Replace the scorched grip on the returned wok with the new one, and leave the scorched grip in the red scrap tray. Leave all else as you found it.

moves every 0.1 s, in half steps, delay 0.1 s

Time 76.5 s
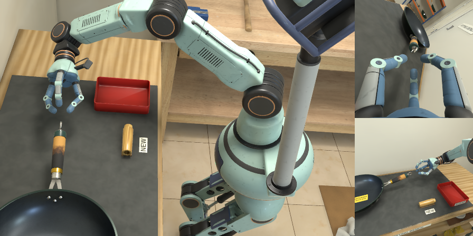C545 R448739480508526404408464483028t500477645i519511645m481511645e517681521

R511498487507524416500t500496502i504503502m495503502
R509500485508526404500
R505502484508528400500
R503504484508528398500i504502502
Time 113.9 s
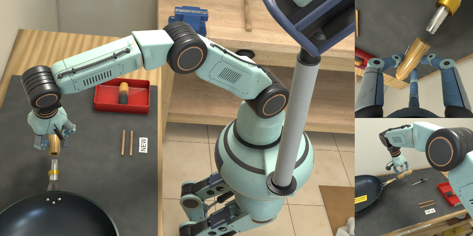C545 R445742455496596526401500486034t500470647i519512644m481511645e526672475

R500500498
R502502494
R505502488t500512495i500492498m501492498
R505502486502498500500
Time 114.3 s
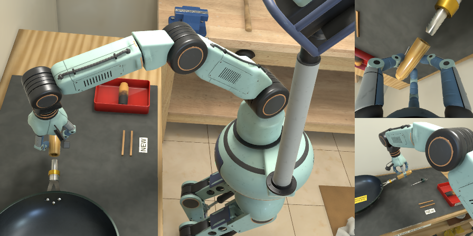C545 R445742454496596526401500486034t500470647i519512645m481511645e526672475

R503504484
R501506484
R501504484
R503504482
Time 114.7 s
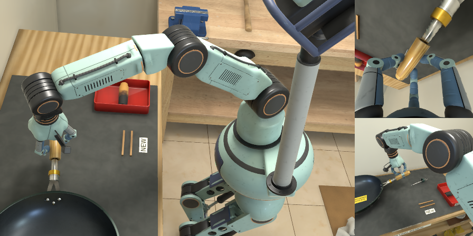C545 R446743451496596527401500485034t500470646i519511644m481511645e526673473

R504506480
R504506480
R504504478
R504504476
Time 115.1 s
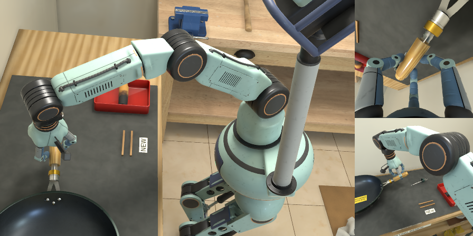C545 R446744447496596527401500485034t500470646i519511644m481511645e526675471

R504506480
R501504486t500510497i499496499m502495499
R500498494t500503499i500498500m500498500
R500496498t500499500i501501500m499500500
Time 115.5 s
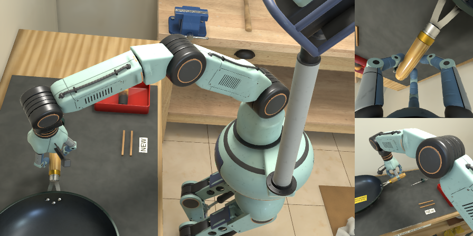C545 R447745443496596527401500485034t500469646i519511644m481511645e525677469

Rt500497500i503501500m497501500
Rt500495500i505502500m495502500
Rt500489500i515508501m485508501
Rt500491500i513507501
